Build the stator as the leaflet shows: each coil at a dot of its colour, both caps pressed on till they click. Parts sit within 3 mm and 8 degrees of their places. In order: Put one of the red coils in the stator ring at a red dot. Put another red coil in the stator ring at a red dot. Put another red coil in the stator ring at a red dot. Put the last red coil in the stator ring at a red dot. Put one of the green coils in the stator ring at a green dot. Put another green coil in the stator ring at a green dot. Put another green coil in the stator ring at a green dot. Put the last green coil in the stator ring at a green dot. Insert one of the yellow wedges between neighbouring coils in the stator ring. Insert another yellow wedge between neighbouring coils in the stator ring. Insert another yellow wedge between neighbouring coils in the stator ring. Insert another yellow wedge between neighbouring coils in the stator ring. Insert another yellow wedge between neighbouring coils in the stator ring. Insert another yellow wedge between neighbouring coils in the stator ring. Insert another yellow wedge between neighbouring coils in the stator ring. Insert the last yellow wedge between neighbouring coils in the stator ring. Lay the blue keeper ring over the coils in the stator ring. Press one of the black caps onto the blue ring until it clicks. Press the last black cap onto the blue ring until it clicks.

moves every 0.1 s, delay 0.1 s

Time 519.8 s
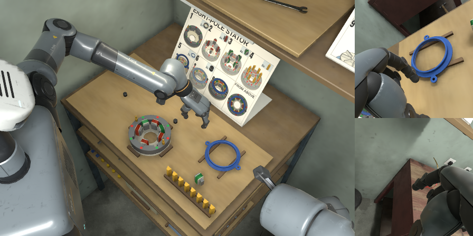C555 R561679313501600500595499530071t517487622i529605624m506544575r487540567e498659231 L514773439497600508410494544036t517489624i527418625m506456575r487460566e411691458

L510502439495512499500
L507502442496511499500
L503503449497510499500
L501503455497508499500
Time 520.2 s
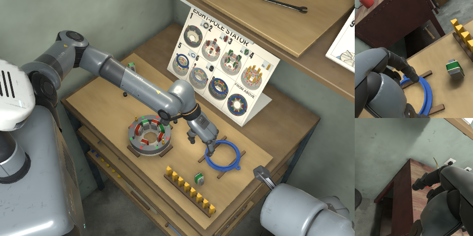C555 R561679313501600500595500530071t517487622i529605624m506544575r487540567e498659231 L518774413499600503419498559036t517489624i527418625m506456575r487460566e418700455

L500502464497507499500
L500501479
hold
hold
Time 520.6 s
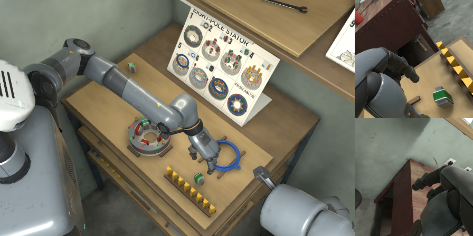C555 R561679313501600500595499530071t517487622i529605624m506544575r487540567e498659231 L518775400500600500425500566036t517489624i527418625m506456575r487460566e422705452

hold
hold
hold
L500500499e496512494
Le490526486
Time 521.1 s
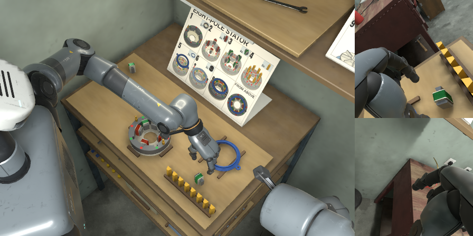C555 R561679313501600500595500530071t517487622i529605624m506544575r487540567e498659231 L518775400500600500424500566036t517489624i527418625m506456575r487460566e421707451

Le487533480
Le488534477
L500500500e490534473
Le492533469
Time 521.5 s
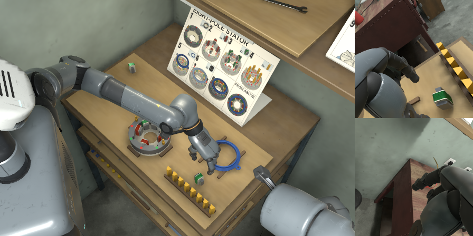C555 R561679313501600500595500530071t517487622i529605624m506544575r487540567e498659231 L518775400500600499425501566036t517489624i527418625m506456575r487460566e416721441

Le494532466
L500500500e496530464
L500499500e499527461
Le501524458
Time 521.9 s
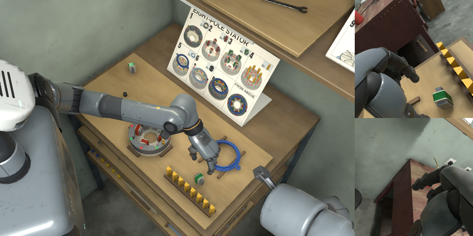C555 R561679313500600500595500530071t517487622i529605624m506544575r487540567e498659231 L518775400500600499425501566036t517489624i527418625m506456575r487460566e413731430

Le504521456
L501500500e507518456
Le509515455
Le511511455
